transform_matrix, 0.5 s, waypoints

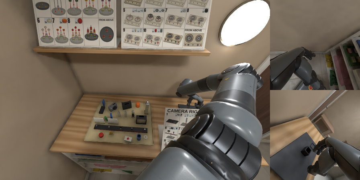R 212 -735 980, -18 17 -97, -68 -73 0, 49, tips 17 14 124, 27 79 125, 6 79 124, -13 40 67. L 245 303 690, 26 -76 -60, -49 -64 59, 96, tips 17 13 122, 29 -106 123, 6 -107 125, -18 -107 121. Base. Head -40 42. Camera 114 -54 1618, 57 -48 -67, -64 -77 0
right matrix: 0.710 -0.681 -0.179 0.212 -0.660 -0.732 0.167 -0.735 -0.245 -0.001 -0.969 0.980; gripper: 0.049; thumb: 0.017 0.014 0.124; index: 0.027 0.079 0.125; middle: 0.006 0.079 0.124; ring: -0.013 0.040 0.067
left matrix: 0.829 -0.494 0.260 0.245 -0.142 -0.637 -0.758 0.303 0.540 0.591 -0.598 0.690; gripper: 0.096; thumb: 0.017 0.013 0.122; index: 0.029 -0.106 0.123; middle: 0.006 -0.107 0.125; ring: -0.018 -0.107 0.121
base: 0.000 0.000 0.000
head: -0.697 0.732

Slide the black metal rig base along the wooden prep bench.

right matrix: 0.635 -0.753 -0.174 0.188 -0.726 -0.659 0.196 -0.780 -0.262 0.001 -0.965 0.961; index: 0.026 0.080 0.125; middle: 0.006 0.079 0.125
left matrix: 0.829 -0.494 0.260 0.245 -0.142 -0.637 -0.758 0.303 0.540 0.592 -0.598 0.690
